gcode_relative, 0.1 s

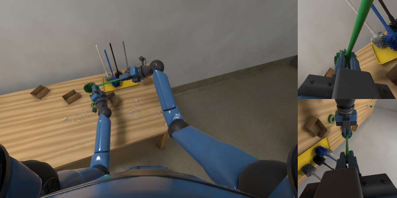R 607 154 1136, 15 87 -47, -39 49 78, 9. L 633 361 1020, 88 47 0, 26 -49 -83, 15. Base. Head 0 55. Camera 103 0 1641, 57 0 -82, 0 -100 0

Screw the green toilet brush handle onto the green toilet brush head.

T1 G91 G1 X0.2 Y0.1 Z-0.4 A0.5 B3.0 C-2.0 S0.0
T2 G91 G1 X0.0 Y0.0 Z0.0 A0.0 B0.0 C0.0 S0.0
